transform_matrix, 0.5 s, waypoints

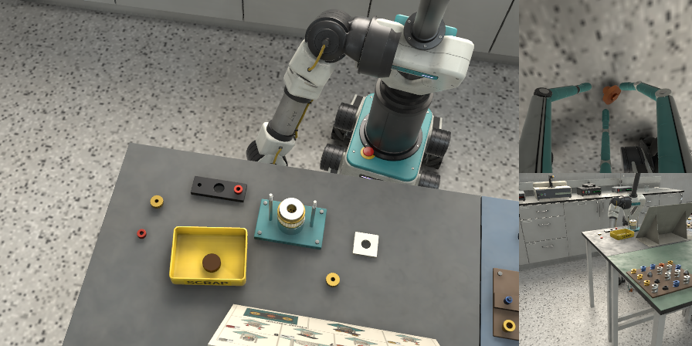R 391 -72 46, 0 0 -100, -57 -82 0, 63, tips 0 -38 199, 33 19 199, -33 19 199. Base. Camera 1141 -25 2065, -46 -17 -87, -33 94 -1
matrix: 0.823 -0.568 0.000 0.391 -0.568 -0.823 0.003 -0.072 -0.002 -0.002 -1.000 0.046; gripper: 0.063; thumb: 0.000 -0.038 0.199; index: 0.033 0.019 0.199; middle: -0.033 0.019 0.199
base: 0.000 0.000 0.000

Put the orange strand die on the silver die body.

matrix: 0.822 -0.569 0.003 0.391 -0.569 -0.822 0.003 -0.073 0.000 -0.004 -1.000 0.028; gripper: 0.064; middle: -0.033 0.020 0.199
